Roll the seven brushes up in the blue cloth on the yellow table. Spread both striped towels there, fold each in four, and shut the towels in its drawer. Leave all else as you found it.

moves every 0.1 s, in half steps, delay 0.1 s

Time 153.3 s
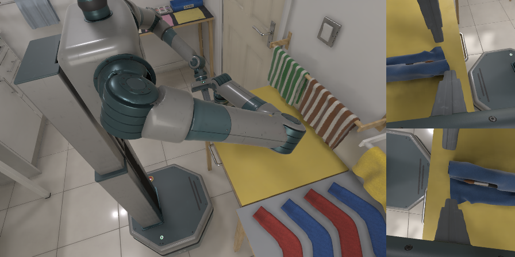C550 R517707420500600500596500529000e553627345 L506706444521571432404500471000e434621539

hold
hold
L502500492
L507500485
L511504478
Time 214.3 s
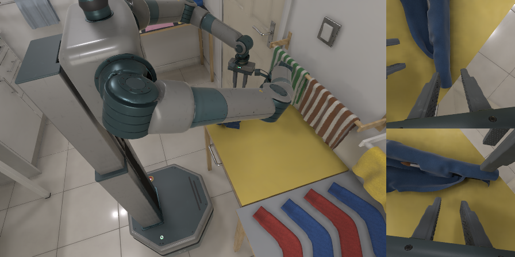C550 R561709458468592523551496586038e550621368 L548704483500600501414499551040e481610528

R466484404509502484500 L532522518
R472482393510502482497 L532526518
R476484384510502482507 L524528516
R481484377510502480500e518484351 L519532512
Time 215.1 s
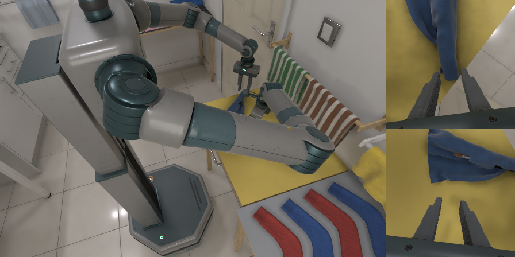C550 R554705425489594533551477583033e560617321 L555713488499600500414500551040e484614523

R492484362513504479500
R493484362511504478500
R495484365511504476500 L499498498
R496484367511502476497
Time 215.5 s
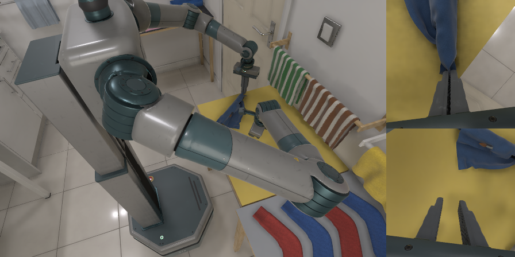C550 R553703404500592540549465580030e555616296 L556714488500600500414500551002e484615523

R494486373511502478507
R493486379511502478500
R493486385508502480500
R493488391508504481500
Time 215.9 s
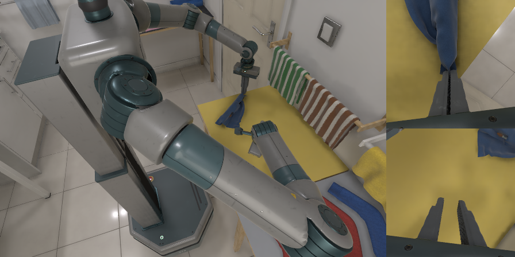C550 R553700384512588545545455577027e545614273 L556714488500600500414500551002e484615523

R492488402507502483500
R491490412507502483497
R490490422507502485500
R492490431506502487500
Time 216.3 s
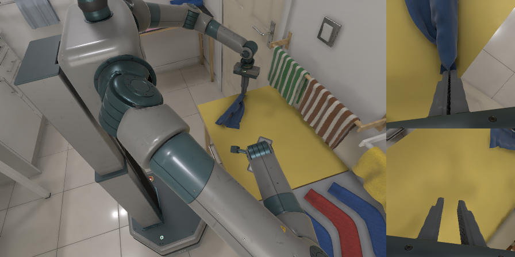C550 R553699368521585549541447574024e533610256 L556714488500600500414500551002e484615523

R492492450
hold
hold
hold
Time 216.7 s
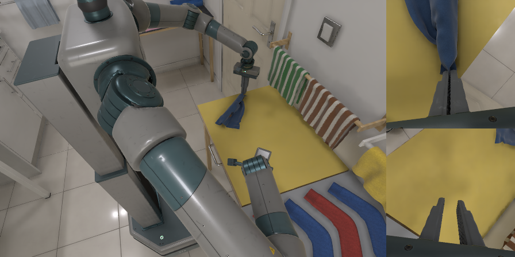C550 R552698358526582550539443572024e525607248 L556714488500600500414500551002e484615523

R498498499
hold
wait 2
L498498501
R499500504 L497498503
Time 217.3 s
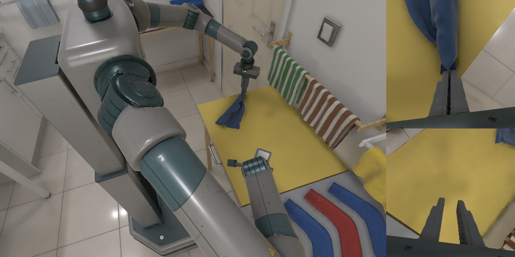C550 R552698358526582551539443572024e525606247 L556714488500600500414500551002e484615523

R499500504501500498500
R499500504
hold
hold
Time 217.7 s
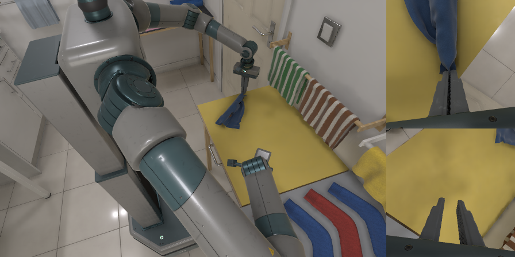C550 R552698358527582551539443572024e525607248 L556714488500600500414500551002e484615523

hold
hold
hold
hold
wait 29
